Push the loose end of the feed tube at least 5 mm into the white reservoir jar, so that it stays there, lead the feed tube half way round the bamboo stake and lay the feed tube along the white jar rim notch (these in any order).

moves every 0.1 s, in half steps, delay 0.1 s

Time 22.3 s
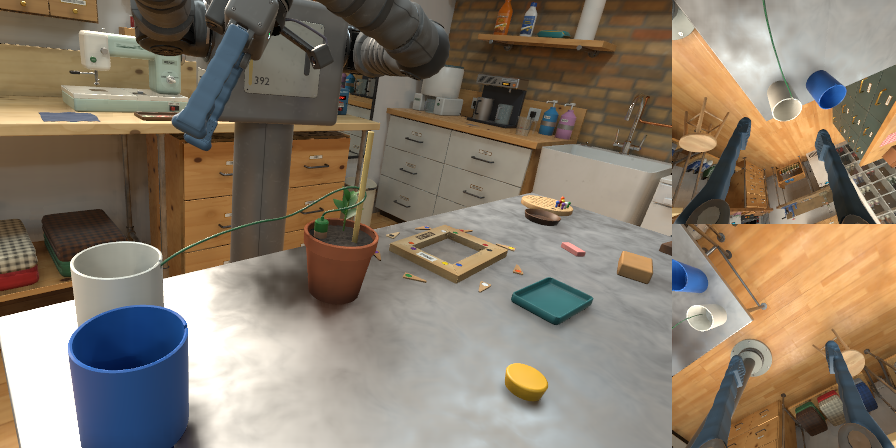C521 R371497350500600500404500471124e430460403 L458523371467586462521467408101e534488455

done
